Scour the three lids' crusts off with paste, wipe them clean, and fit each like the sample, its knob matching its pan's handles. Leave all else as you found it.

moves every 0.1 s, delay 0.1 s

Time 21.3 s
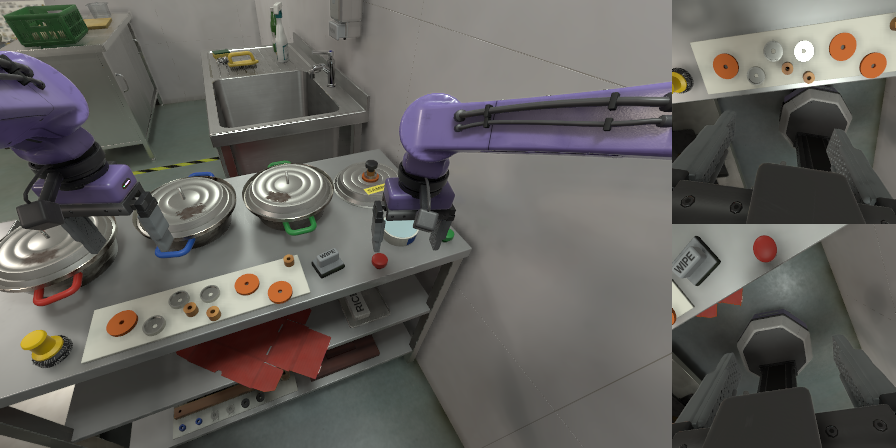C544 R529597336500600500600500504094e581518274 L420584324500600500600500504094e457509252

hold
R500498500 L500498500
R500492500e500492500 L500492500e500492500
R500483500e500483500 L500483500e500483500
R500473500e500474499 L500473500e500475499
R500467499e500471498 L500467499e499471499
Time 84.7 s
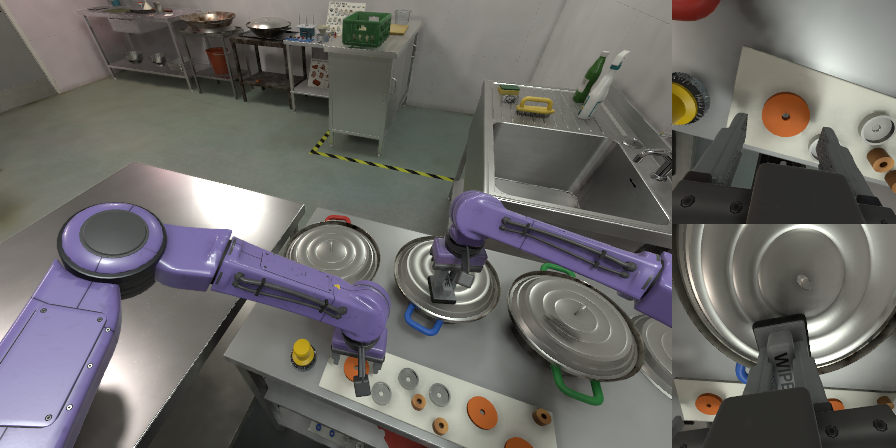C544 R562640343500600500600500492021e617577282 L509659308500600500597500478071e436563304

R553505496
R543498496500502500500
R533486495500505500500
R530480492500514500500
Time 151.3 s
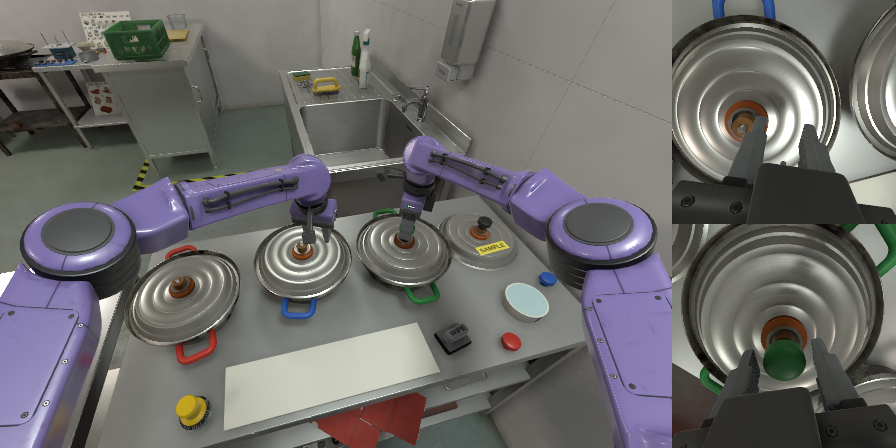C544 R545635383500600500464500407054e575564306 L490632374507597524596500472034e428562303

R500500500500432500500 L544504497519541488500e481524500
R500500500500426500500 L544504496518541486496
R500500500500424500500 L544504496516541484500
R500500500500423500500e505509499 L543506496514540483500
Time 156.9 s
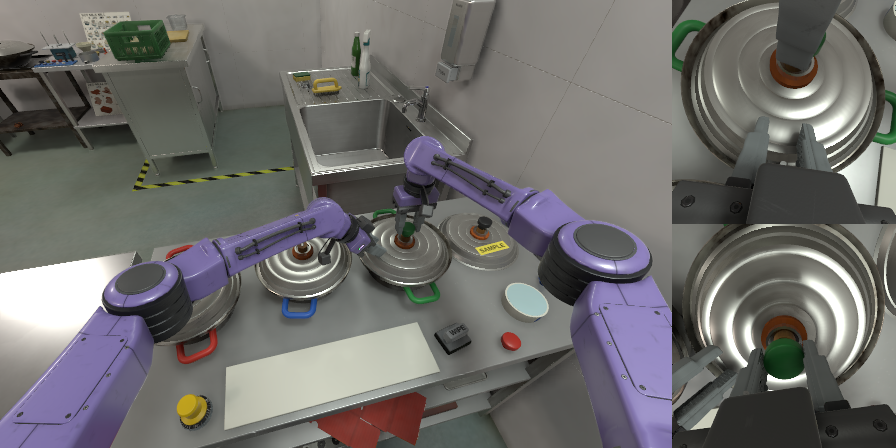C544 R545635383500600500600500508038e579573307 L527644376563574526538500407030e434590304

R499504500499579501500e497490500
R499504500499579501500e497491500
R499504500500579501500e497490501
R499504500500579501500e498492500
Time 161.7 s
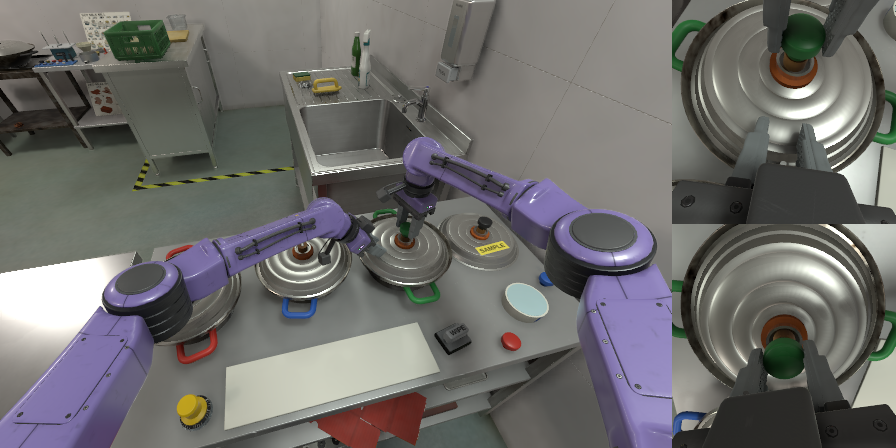C544 R545635383500600500544500410038e577568307 L527644376563574526538500407030e434590304

R501503501499551500500
R502503501499549500500
R502502501499544500500e497496500
R502502501500536500500
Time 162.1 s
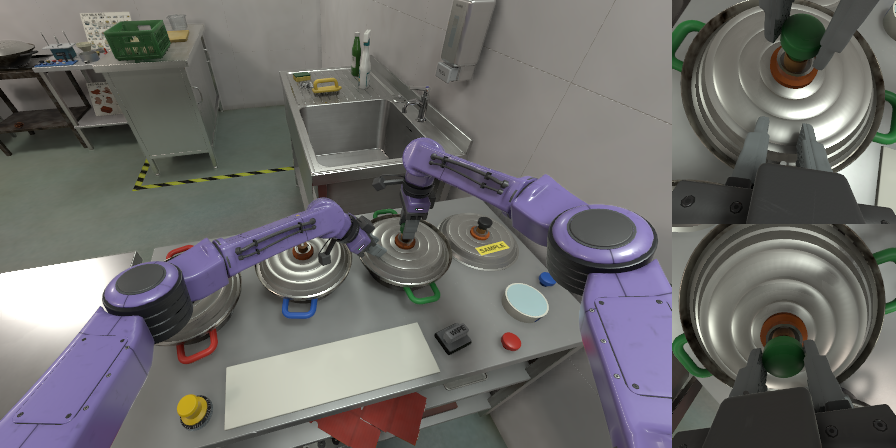C544 R545636383500600500494500400039e577566307 L527644376563573526538500407030e434590304

R501502502500524500500
hold
hold
hold
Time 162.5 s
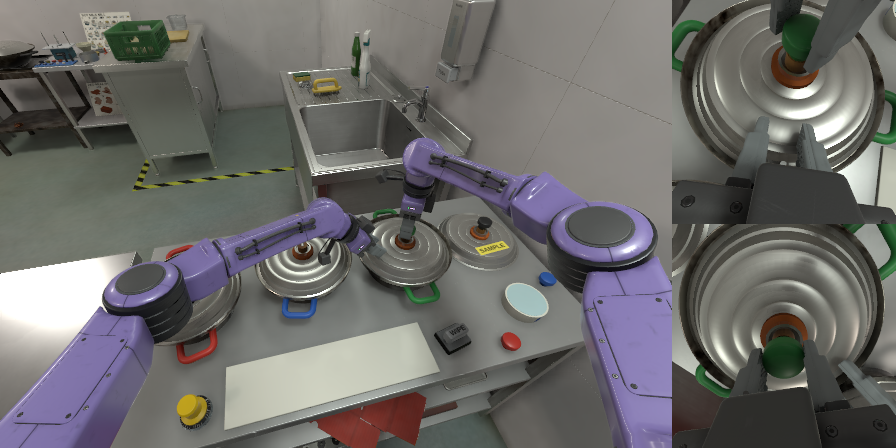C544 R545636383500600500464500407039e576565307 L527644376563573526538500407030e434590304

hold
R501502502500502500516 L500492500
R501501502 L497477499499499502500
L485469493497497505500
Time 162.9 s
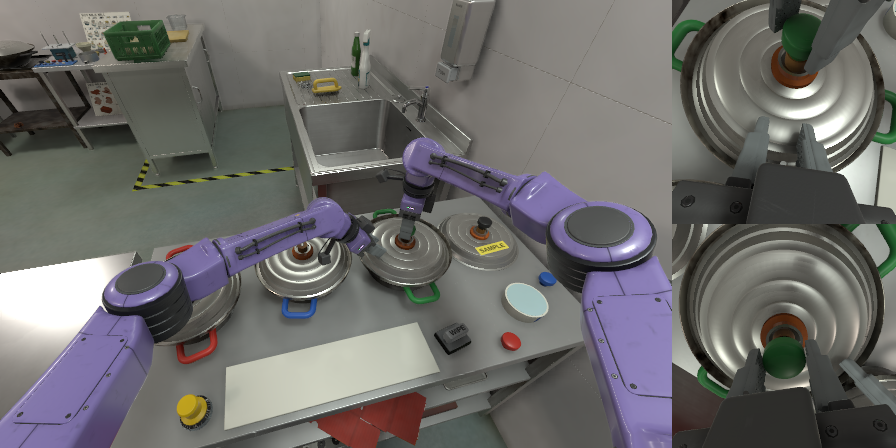C544 R545636383500600500462500407055e576565307 L527644375562574525538500407030e434589304

R500496500 L470469486496494509500
R499481498 L453483477494491514500e463465498
R499468498500497500500e502491498 L442495472492489517500e460467494
R499466500500484500500e502488497 L436505469490488518500e461471492
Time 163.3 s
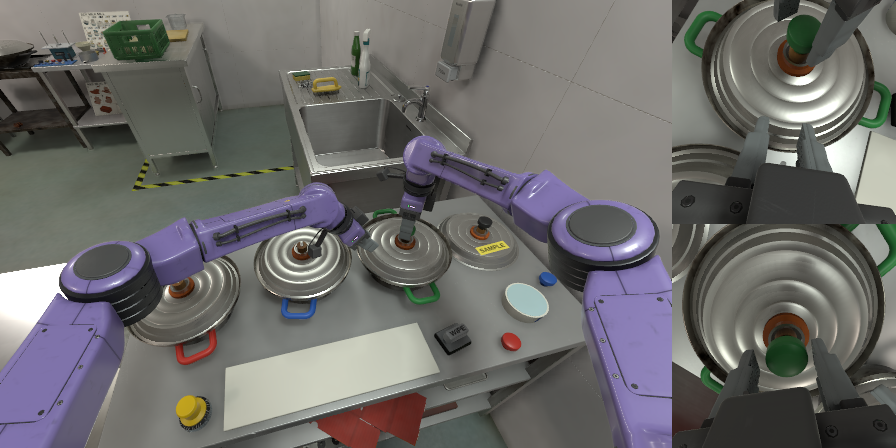C544 R545634383500600500462500408054e576565306 L518635371553580526543500410030e426580304

R500474500500468500500e502494498 L434508468489488518500e462472491
R500484500500452500500e503499499 L434508467488488518500e466473489
R500492499500443500500e503504500 L433508466487488518500e469475488
R500496499500439500500e503507501 L433508465487488518500e472478487
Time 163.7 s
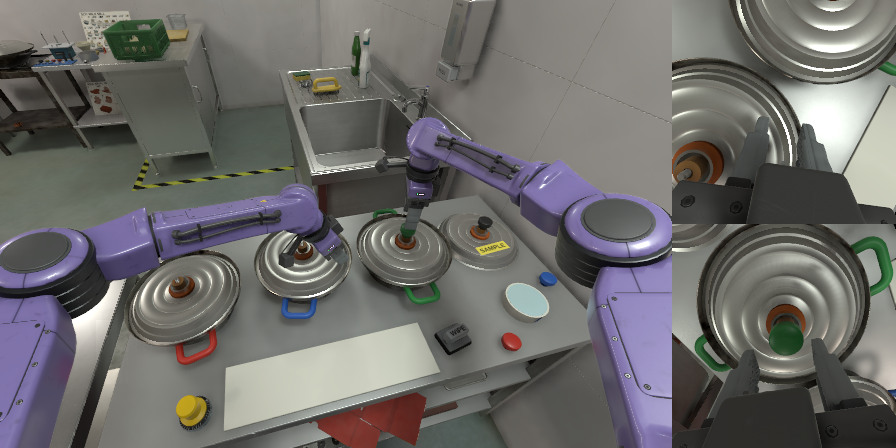C544 R545625383500600500494500400054e577562305 L498637361534591522555500416030e414571301

R500498500500438500500e503508501 L433508465486488518500e474480486
R500499500500443500500 L433507465486487518500e476482486
R500499500500450500500 L435506465485487517500e478484486
R500499500500466500500 L440506468486488515500
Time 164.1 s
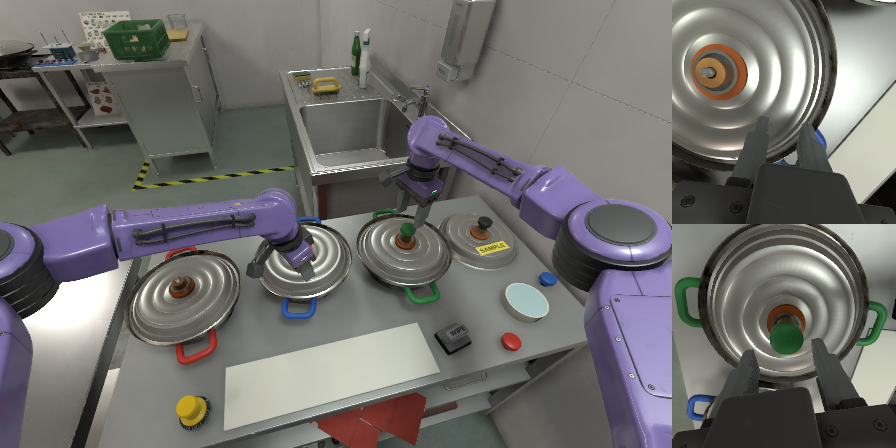C544 R545625383500600500556500417054e578564305 L478639351514598513565500424030e405564296

L449505472487490512500
L465504480491494509500
L480502489
hold
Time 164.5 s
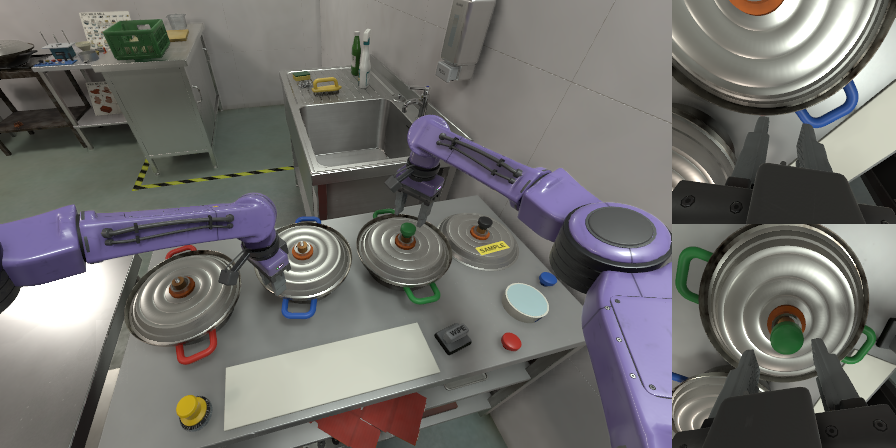C544 R545624383500600500573500432054e578565306 L463641343502600501573500431030e400560293

hold
hold
hold
R500500500 B500500497
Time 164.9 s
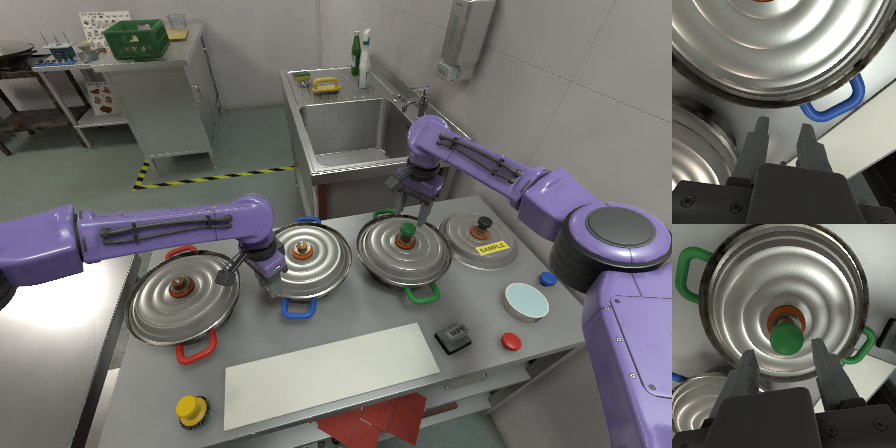C544 R545624383500600500573500432054e578565306 L461641342500600500573500432030e399560292

B500500490
B500500478
R502501500 B500500464
R503501499 L502499500 B500500452
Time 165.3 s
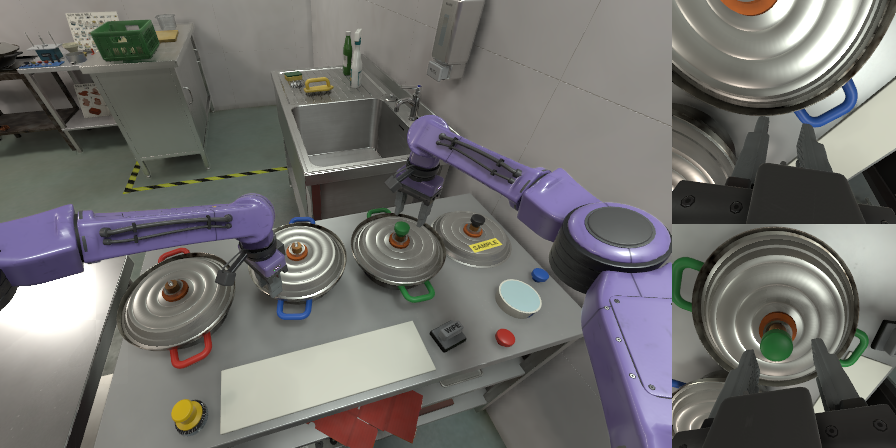C544 R545624383500600500573500431054e578565307 L462641342500600500573500432030e399560291

L503499500 B500500442
R503500499 B500500434
B500500426
B500500421
